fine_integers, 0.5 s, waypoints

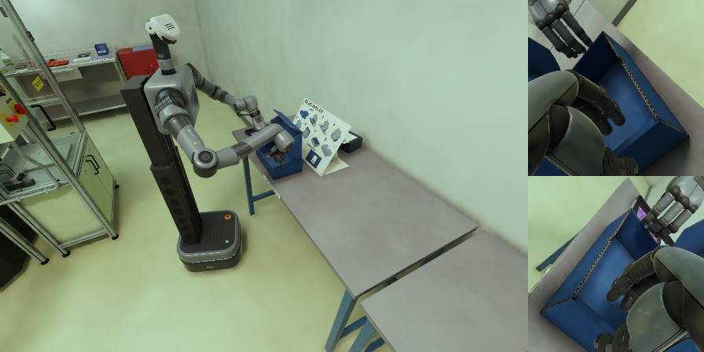R 535 -191 986, 22 7 -97, -30 95 0, 36, tips 17 21 124, 26 73 125, 6 73 125, -15 73 121. L 460 63 983, 18 4 -98, -30 95 -1, 37, tips 17 -20 124, 26 -74 125, 6 -74 124, -15 -74 121. Base. Camera 403 -1184 1737, 3 77 -64, 100 -9 -5
53533,-19130,98586,-4443,28806,470,3605,1687,2073,12366,2590,7309,12520,560,7346,12454,-1492,7310,12131,45959,6330,98299,-4468,29216,213,3737,1669,-1991,12354,2598,-7382,12467,560,-7373,12439,-1500,-7408,12147,0,0,0

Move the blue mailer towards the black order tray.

53494,-18985,99917,-4461,28840,497,4491,1687,1573,12366,2590,7708,12520,560,7746,12454,-1492,7810,12131,44869,8760,98928,-4825,30905,-1364,4525,1669,-1591,12354,2598,-7782,12467,560,-7773,12439,-1500,-7808,12147,-1,0,-1
